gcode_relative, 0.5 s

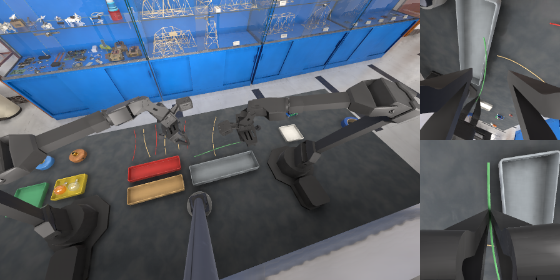R 197 -250 115, 0 -3 -100, -100 8 0, 1. L 219 -9 190, -21 -47 -86, 94 14 -31, 37. Camera -93 -18 655, 52 -14 -84, -26 -96 0

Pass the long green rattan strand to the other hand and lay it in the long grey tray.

T1 G91 G1 X0.0 Y0.0 Z0.0 A0.0 B0.0 C0.0 S0.0
T2 G91 G1 X-13.4 Y-28.2 Z-40.2 A0.5 B0.2 C1.2 S32.0
